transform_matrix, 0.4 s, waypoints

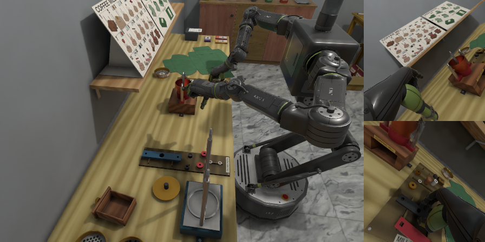R 408 -209 29, 0 1 -100, 100 -5 0, 18, tips 15 28 124, 24 62 125, 5 61 126, -10 40 61, -21 39 55. L 510 212 218, 43 -23 -87, -77 41 -49, 65, tips 15 8 124, 15 -101 125, 6 -43 74, -10 -40 66, -21 -39 59. Base. Camera 448 977 760, 11 -74 -66, -99 -14 0
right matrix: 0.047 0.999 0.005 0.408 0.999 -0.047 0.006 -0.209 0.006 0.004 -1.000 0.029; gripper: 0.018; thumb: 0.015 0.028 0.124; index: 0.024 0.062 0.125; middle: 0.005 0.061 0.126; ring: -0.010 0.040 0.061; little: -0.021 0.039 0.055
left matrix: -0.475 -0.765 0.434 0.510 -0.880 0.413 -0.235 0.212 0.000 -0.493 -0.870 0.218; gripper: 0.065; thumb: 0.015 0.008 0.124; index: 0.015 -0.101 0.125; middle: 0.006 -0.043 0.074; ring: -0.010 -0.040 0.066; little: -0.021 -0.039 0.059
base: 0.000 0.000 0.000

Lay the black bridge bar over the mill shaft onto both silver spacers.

right matrix: 0.046 0.999 0.008 0.409 0.999 -0.046 0.009 -0.208 0.009 0.007 -1.000 0.044; gripper: 0.004; thumb: 0.018 0.056 0.114; index: 0.022 0.049 0.121; middle: 0.005 0.047 0.119; ring: -0.010 0.041 0.058; little: -0.021 0.040 0.052
left matrix: -0.475 -0.766 0.434 0.510 -0.880 0.413 -0.235 0.212 0.001 -0.493 -0.870 0.218; thumb: 0.015 0.008 0.125; index: 0.015 -0.102 0.125
base: 0.001 0.000 0.000
